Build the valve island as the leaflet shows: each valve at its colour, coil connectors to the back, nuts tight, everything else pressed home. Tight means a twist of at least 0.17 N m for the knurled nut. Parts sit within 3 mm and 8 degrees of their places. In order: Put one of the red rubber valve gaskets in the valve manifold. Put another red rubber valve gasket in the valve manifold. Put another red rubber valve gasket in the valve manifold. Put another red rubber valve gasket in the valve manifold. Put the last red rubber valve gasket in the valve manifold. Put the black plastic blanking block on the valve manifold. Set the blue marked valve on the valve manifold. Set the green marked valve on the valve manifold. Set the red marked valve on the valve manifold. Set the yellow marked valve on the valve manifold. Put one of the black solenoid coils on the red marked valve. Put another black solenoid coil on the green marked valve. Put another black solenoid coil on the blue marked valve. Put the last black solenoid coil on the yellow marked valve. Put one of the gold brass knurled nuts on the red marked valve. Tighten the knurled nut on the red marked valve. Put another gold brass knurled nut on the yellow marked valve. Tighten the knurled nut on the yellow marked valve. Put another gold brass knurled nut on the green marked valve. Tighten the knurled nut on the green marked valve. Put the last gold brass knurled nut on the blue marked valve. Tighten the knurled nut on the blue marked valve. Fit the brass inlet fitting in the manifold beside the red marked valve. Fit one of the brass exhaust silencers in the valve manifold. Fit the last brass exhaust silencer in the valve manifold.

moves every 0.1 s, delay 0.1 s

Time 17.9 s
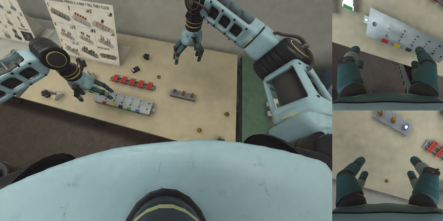C567 R528599362501600497402500480093t519446631i519555632m481555632r481445632e580558309 L420613319500600500600500508112t519566631i519434631m481434631r481566631e376556256

R512529494493475498500t500511500i500489500m500489500r500511500
R508526496496484498500t500505500i500489500m500489500r500512500
R504520497t500505500i500496500m500496500r500504500
R502511498t500505500i500496500m500496500r500504500
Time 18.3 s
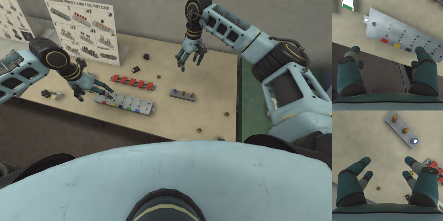C567 R531608360504599491410500456070t519457631i519542631m481542631r481458631e580560309 L420613319500600500600500508112t519566631i519434631m481434631r481566631e376556256

R501505498500499500500t500503500i500496500m500496500r500504500
Rt500511499i500482498m500482498r500518498
Rt500504500i500494500m500494500r500506500
Rt500499500i500502500m500502500r500498500
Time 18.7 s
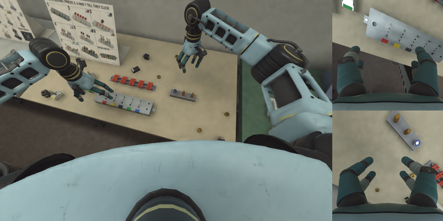C567 R531610360505599491411500454052t519465631i519533631m481533631r481467631e581561309 L420613319500600500600500508112t519566631i519434631m481434631r481566631e376556256

hold
hold
Ri500502500m500502500
R501500498r500499500
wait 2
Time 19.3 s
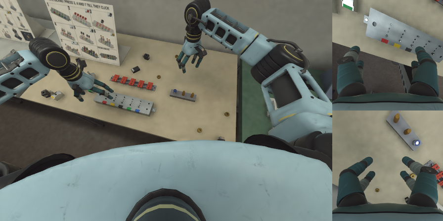C567 R531610360505599491411500455061t519461631i519538631m481538631r481462631e581561309 L420613319500600500600500508112t519566631i519434631m481434631r481566631e376556256

R501499498
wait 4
B500504498
B501511495
B502520491
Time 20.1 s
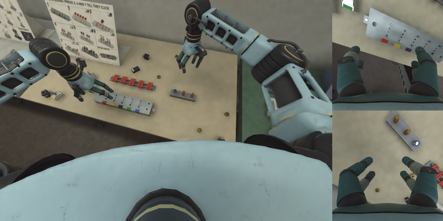C567 R531610359505599491411500455061t519461631i519538631m481538631r481462631e580561308 L420612319500600500600500508112t519566631i519434631m481434631r481566631e376556256

B504529487
B505537483
B506544480
B506550477
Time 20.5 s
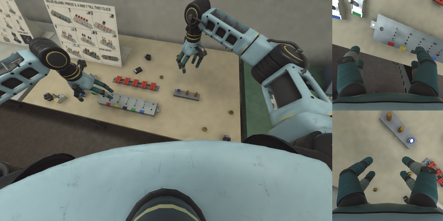C567 R531610360505599491411500455061t519461631i519538631m481538631r481462631e580561309 L420612319500600500600500508112t519566631i519434631m481434631r481566631e376556256

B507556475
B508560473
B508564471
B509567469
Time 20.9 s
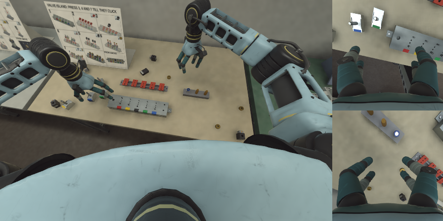C567 R531609360505599491411500455061t519461631i519538631m481538631r481462631e580561309 L420612319500600500600500508112t519566631i519434631m481434631r481566631e376556256

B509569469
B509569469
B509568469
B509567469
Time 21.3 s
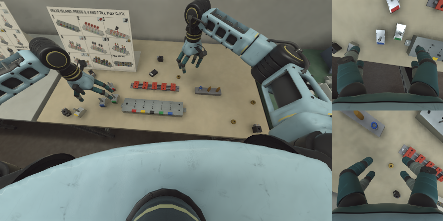C567 R531610360505599491411500455061t519461631i519538631m481538631r481462631e581561309 L420613319500600500600500508112t519566631i519434631m481434631r481566631e377556256

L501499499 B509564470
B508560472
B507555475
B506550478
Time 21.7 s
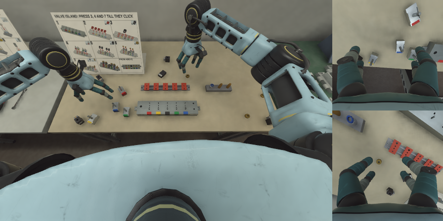C567 R532609360505599491411500455061t519461631i519538631m481538631r481462631e580561308 L420613319500600500600500508112t519566631i519434631m481434631r481566631e375556257

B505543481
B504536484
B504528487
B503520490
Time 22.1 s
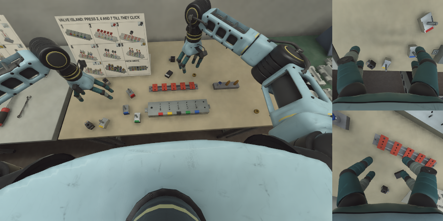C567 R532609359505599491411500455061t519461631i519538631m481538631r481462631e582561308 L420613319500600500600500508112t519566631i519434631m481434631r481566631e377556256

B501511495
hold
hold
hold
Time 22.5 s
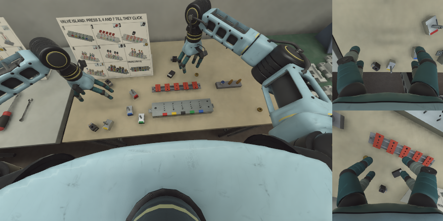C567 R532610359505599491411500455061t519461631i519538631m481538631r481462631e582561308 L420613319500600500600500508112t519566631i519434631m481434631r481566631e377556256

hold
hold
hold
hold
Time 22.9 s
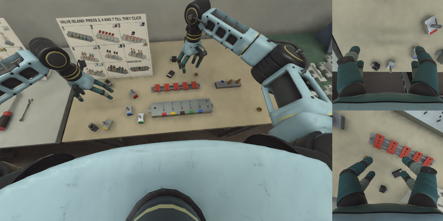C567 R531610359505599491411500455061t519461631i519538631m481538631r481462631e581561308 L420613319500600500600500508112t519566631i519434631m481434631r481566631e376556256

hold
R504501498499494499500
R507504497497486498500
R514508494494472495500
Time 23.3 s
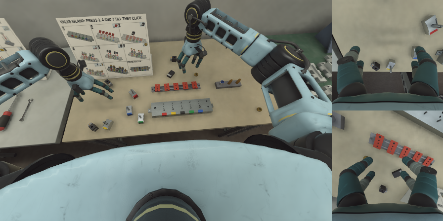C567 R531610359505599490411500454061t519461631i519538631m481538631r481462631e581561309 L420613319500600500600500508112t519566631i519434631m481434631r481566631e376556256

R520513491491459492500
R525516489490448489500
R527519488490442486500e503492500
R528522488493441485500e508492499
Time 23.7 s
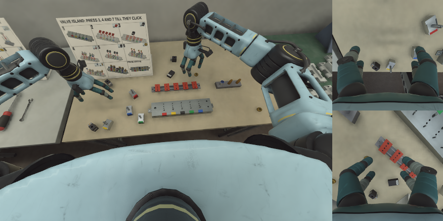C567 R537613357516598487434501425061t519461631i519538631m481538631r481462631e581561309 L420613319500600500600500508112t519566631i519434631m481434631r481566631e376556256

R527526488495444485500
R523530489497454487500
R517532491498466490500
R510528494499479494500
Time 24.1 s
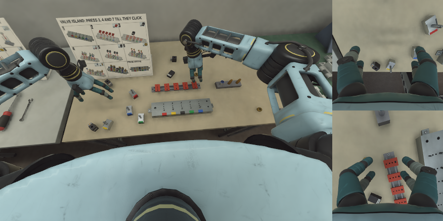C567 R545621354537593497490501401061t519461631i519538631m481538631r481462631e584559308 L420613319500600500600500508112t519566631i519434631m481434631r481566631e376556256

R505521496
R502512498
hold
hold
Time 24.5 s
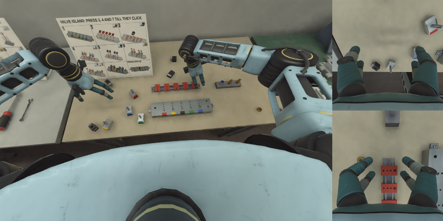C567 R548629353542591503508500400061t519461631i519538631m481538631r481462631e585562307 L420613319500600500600500508112t519566631i519434631m481434631r481566631e376556256

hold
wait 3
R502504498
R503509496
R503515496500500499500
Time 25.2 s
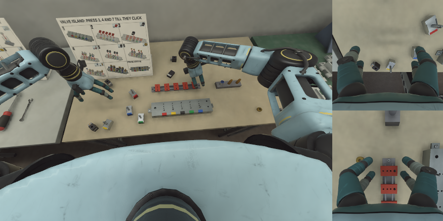C567 R548630353542591503508500400061t519461631i519538631m481538631r481462631e585562307 L420613319500600500600500508112t519566631i519434631m481434631r481566631e376556256

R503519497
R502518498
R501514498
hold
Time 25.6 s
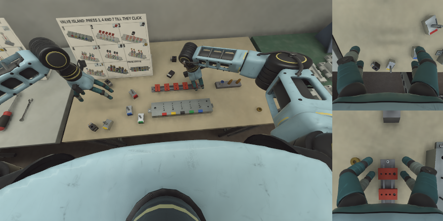C567 R549635352543590503508500400061t519461631i519538631m481538631r481462631e585564306 L420613319500600500600500508112t519566631i519434631m481434631r481566631e376556256

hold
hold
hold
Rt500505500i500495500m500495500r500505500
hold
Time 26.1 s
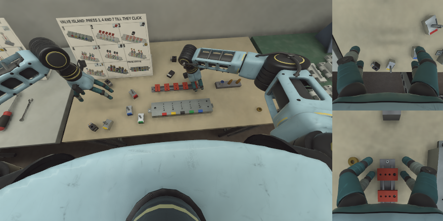C567 R549636352543590503508500400061t519461631i519538631m481538631r481462631e584565306 L420613319500600500600500508112t519566631i519434631m481434631r481566631e376556256

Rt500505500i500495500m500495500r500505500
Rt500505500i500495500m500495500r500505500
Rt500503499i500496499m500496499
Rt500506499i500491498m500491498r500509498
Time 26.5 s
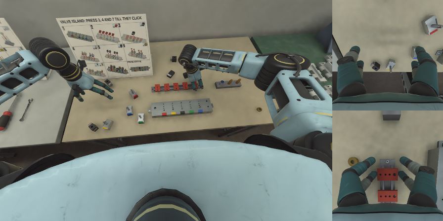C567 R549636352543590503508500400049t519468631i519532631m481533631r481467631e584565306 L420613319500600500600500508112t519566631i519434631m481434631r481566631e376556256

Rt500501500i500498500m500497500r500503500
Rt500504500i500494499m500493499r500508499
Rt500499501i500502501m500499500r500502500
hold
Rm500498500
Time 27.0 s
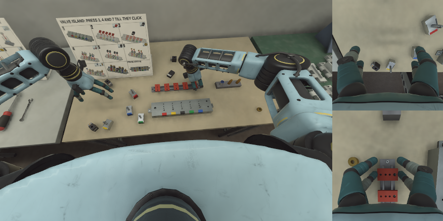C567 R549636352543590503508500400042t519471631i519529631m481532631r481468631e584565306 L420613319500600500600500508112t519566631i519434631m481434631r481566631e376556256

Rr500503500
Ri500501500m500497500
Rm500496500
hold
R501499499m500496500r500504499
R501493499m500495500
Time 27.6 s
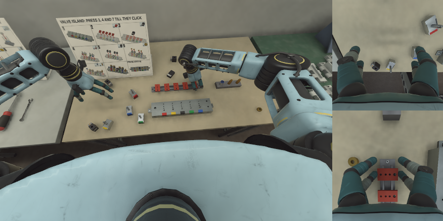C567 R549636352543590503508500400043t519470631i519530631m481532631r481468631e584565306 L420613319500600500600500508112t519566631i519434631m481434631r481566631e376556256

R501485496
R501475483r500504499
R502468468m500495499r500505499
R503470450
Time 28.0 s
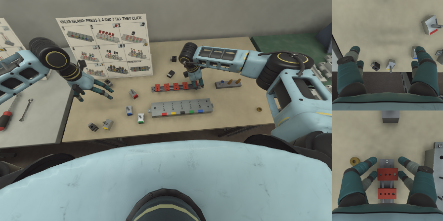C567 R549633351543590504508500400044t519470631i519530631m481531632r481468631e586563306 L420613319500600500600500508112t519566631i519434631m481434631r481566631e376556256

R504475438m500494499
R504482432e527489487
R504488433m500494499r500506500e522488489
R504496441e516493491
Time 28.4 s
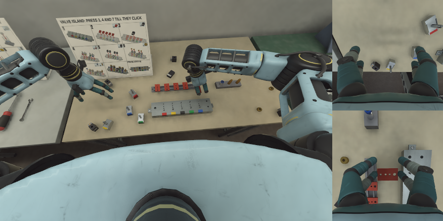C567 R549625334542591505509501400044t519470631i519530631m481531632r481469631e595561302 L420613319500600500600500508112t519566631i519434631m481434631r481566631e376556256

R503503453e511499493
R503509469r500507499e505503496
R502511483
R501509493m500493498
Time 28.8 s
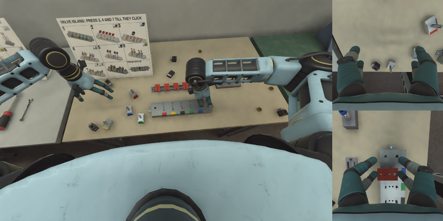C567 R550625318543590504508501400044t519470631i519530631m481531631r481469632e599559299 L420613319500600500600500508112t519566631i519434631m481434631r481566631e376556256

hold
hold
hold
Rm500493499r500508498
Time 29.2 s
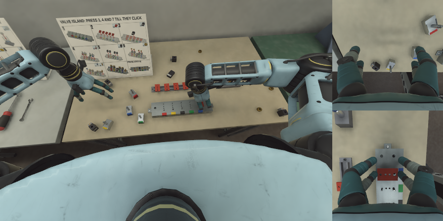C567 R550627317543590503508500400044t519470631i519530631m481531631r481469631e599560299 L420613319500600500600500508112t519566631i519434631m481434631r481566631e376556256

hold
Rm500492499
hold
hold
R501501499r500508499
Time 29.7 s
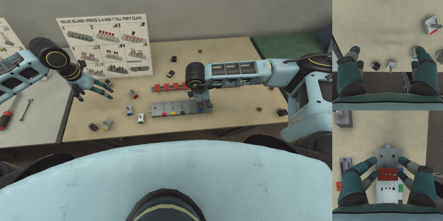C567 R550627317543590503508500400044t519470631i519530631m481531631r481469631e599560299 L420613319500600500600500508112t519566631i519434631m481434631r481566631e376556256

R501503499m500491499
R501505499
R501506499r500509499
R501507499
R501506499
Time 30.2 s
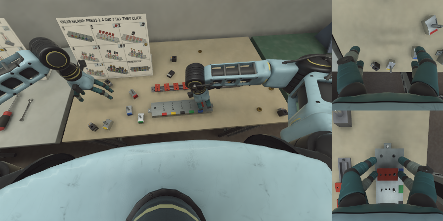C567 R550628317543590503508500400044t519470631i519530631m481531631r481469631e599560299 L420613319500600500600500508112t519566631i519434631m481434631r481566631e376556256

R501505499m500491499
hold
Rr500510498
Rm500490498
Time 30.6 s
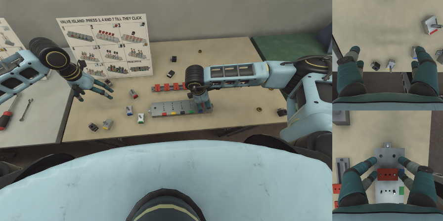C567 R550630317543590503508500400044t519470631i519530631m481531631r481469631e599561299 L420613319500600500600500508112t519566631i519434631m481434631r481566631e376556256

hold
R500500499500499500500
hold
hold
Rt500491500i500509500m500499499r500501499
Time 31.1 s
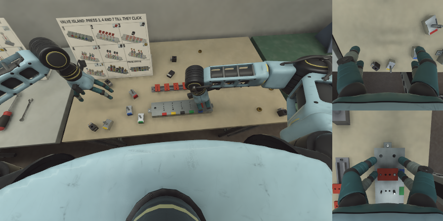C567 R550630317543590503509500400044t519470631i519530631m481531631r481469631e599561299 L420613319500600500600500508112t519566631i519434631m481434631r481566631e376556256

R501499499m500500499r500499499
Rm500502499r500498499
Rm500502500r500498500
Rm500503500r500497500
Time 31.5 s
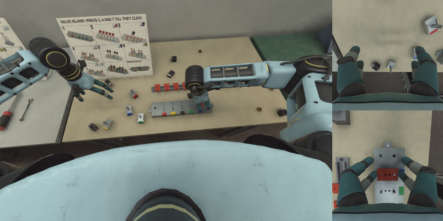C567 R550630317543590504509500400059t519462631i519537631m481532631r481467630e599561299 L420613319500600500600500508112t519566631i519434631m481434631r481566631e376556256

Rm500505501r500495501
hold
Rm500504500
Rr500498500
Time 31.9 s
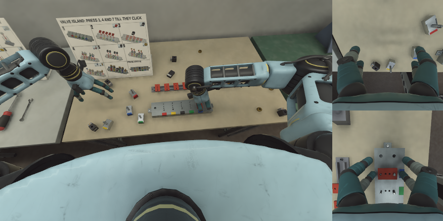C567 R550630317543590504509500400061t519461631i519538631m481536631r481463631e599561299 L420613319500600500600500508112t519566631i519434631m481434631r481566631e376556256

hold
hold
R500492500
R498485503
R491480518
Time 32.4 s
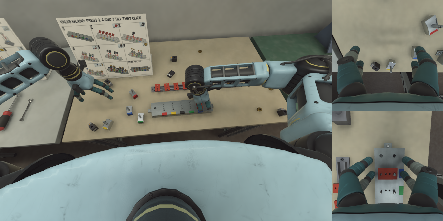C567 R550628317543590504509500400061t519461631i519538631m481539631r481462631e599560299 L420613319500600500600500508112t519566631i519434631m481434631r481566631e376556256

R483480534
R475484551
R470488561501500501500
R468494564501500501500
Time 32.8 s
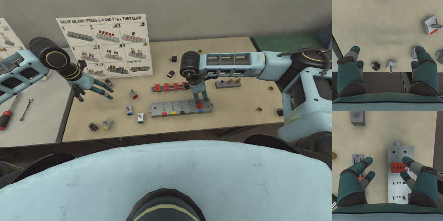C567 R544623331543590503509499400061t519461631i519539631m481539631r481462631e591558305 L420613319500600500600500508112t519566631i519434631m481434631r481566631e376556256

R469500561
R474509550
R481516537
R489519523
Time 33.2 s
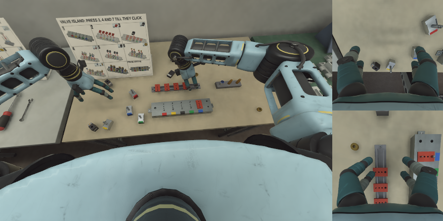C567 R536624346543590502508499400061t519461631i519539631m481539631r481462631e580559309 L420613319500600500600500508112t519566631i519434631m481434631r481566631e377556256

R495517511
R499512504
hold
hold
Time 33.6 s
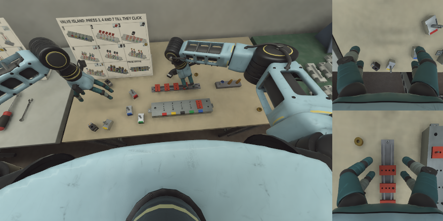C567 R534629351543590503509500400061t519461631i519539631m481539631r481462631e574561310 L420613319500600500600500508112t519566631i519434631m481434631r481566631e376556256

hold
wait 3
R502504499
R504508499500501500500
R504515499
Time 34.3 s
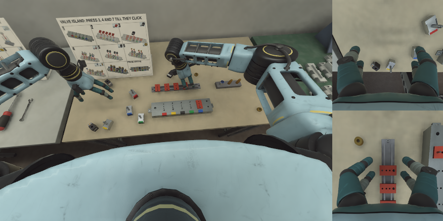C567 R534629351542591504509500400061t519461631i519539631m481539631r481462631e574561310 L420613319500600500600500508112t519566631i519434631m481434631r481566631e376556256

R503519499
R502518498
R502514499
hold
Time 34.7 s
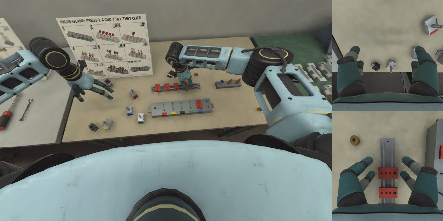C567 R534635351542590503508500400061t519461631i519539631m481539631r481462631e574564310 L420613319500600500600500508112t519566631i519434631m481434631r481566631e376556256

R501503499
hold
hold
hold
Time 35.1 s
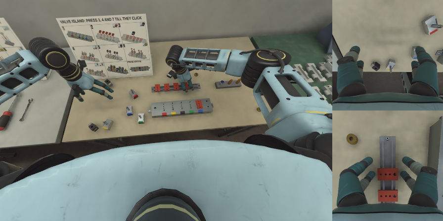C567 R535636351542590503508500400061t519461631i519539631m481539631r481462631e574565310 L420613319500600500600500508112t519566631i519434631m481434631r481566631e376556256

Rt500505500i500495500m500495500r500505500
hold
Ri500495500m500495500r500505500
Rt500505500i500495500m500495500r500505500
Rt500502500i500497500m500497500r500503500
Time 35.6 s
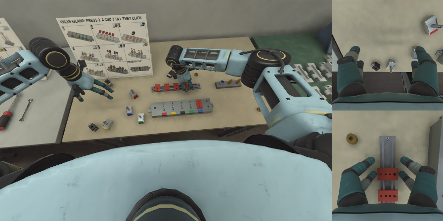C567 R535636351542591503508500400051t519467631i519534631m481534631r481467631e574565310 L420613319500600500600500508112t519566631i519434631m481434631r481566631e376556256

Rt500506499i500492499m500492499r500508499
Rt500502500i500498500m500497500r500503500
Rt500505499i500493499m500493499r500508499
Rt500499500i500501500m500498500r500502500
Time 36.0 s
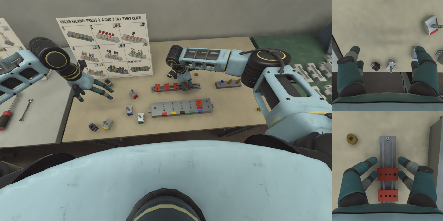C567 R535636351542591503508500400040t519472631i519528631m481532631r481469631e574565310 L420613319500600500600500508112t519566631i519434631m481434631r481566631e376556256

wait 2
R501493497m500497500
R502486493
R503477480m500496500r500503499
R505472464
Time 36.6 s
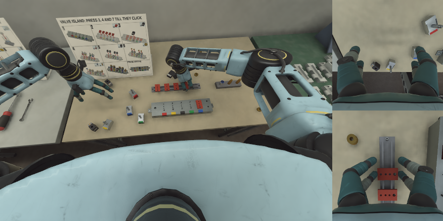C567 R535634350542591504508500400044t519470631i519530631m481532631r481468631e576563310 L420613319500600500600500508112t519566631i519434631m481434631r481566631e376556256

R506470448m500496500r500504499e527486495
R508472437e529480494
R508475433m500495499e525475495
R508482434e519476496
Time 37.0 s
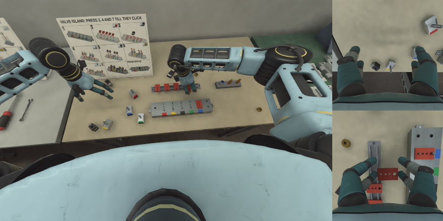C567 R536625335542591505508502400044t519470631i519530631m481532632r481468631e585558308 L420613319500600500600500508112t519566631i519434631m481434631r481566631e376556256

R507494444r500505499e512485497
R506505457m500495499r500505499e508498497
R504512473r500506499e503506498
R503514486m500494499r500506500e501507499
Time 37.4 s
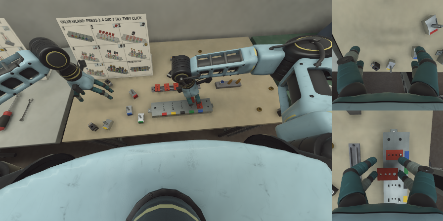C567 R537623320542591505509502400044t519470631i519530631m481531631r481469631e588554307 L420613319500600500600500508112t519566631i519434631m481434631r481566631e376556256

hold
hold
hold
Rr500507499
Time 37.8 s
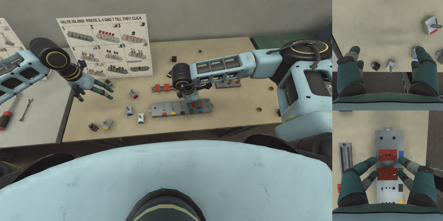C567 R538626316542591504508500400044t519470631i519530631m481531631r481469631e588556307 L420613319500600500600500508112t519566631i519434631m481434631r481566631e376556256

Rm500493499
R501500499
hold
Rr500508499
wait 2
R500500499m500492499
R500502499
R500504499
R500505499r500509498
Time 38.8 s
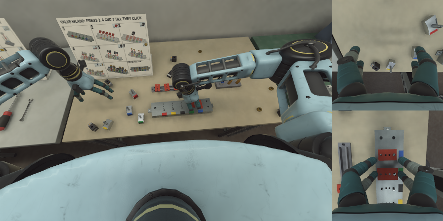C567 R538627316542591503508500400044t519470631i519530631m481531631r481469631e588556307 L420613319500600500600500508112t519566631i519434631m481434631r481566631e376556256

R501506499
R501506499500499500500m500491499
R501506499
hold
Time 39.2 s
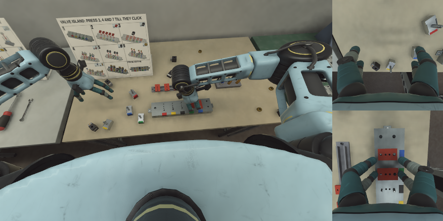C567 R538629316542590504508500400044t519470631i519530631m481531631r481469631e587557307 L420613319500600500600500508112t519566631i519434631m481434631r481566631e376556256

R501503499
hold
Rm500490498
Rr500509498
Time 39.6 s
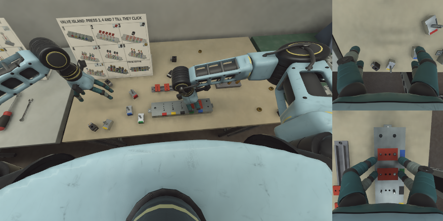C567 R538630316542590504509500400044t519470631i519530631m481531631r481469631e587557307 L420613319500600500600500508112t519566631i519434631m481434631r481566631e376556256

hold
Rm500490498
hold
Rt500492500i500509500m500499499r500500499
Rm500501499r500499499
Rt500493500m500502499r500498499
Rm500503500r500497500
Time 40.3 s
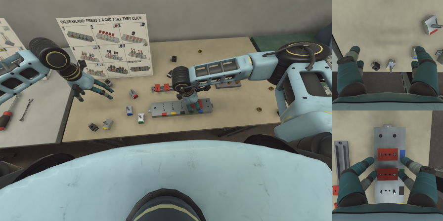C567 R538630316542590504509500400057t519463631i519536631m481532631r481467630e587558307 L420613319500600500600500508112t519566631i519434631m481434631r481566631e376556256

Rm500504500r500497500
Rm500505500r500495501
hold
hold
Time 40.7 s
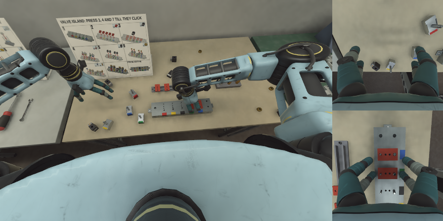C567 R538630316542590504509500400061t519462631i519538631m481536631r481464631e587557307 L420613319500600500600500508112t519566631i519434631m481434631r481566631e376556256

hold
R500492500
R498486503
R491482517m500501501
R483483533
